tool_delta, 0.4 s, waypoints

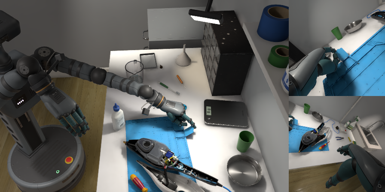R -259 725 579, 0 100 0, 82 0 -57, 96, tips 15 -12 123, 21 106 124, 4 106 125, -13 107 122, -28 104 102. L 130 1017 770, 31 93 -21, -92 35 20, 0, tips 33 -79 95, 29 -111 121, 5 -40 64, -10 -38 59, -22 -37 55. Camera 1027, -2 73 69, 100 3 0

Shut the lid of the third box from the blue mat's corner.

R500500500500500500500 L516519467482499495500t500499501i500502501m500500500r500500500l500500500
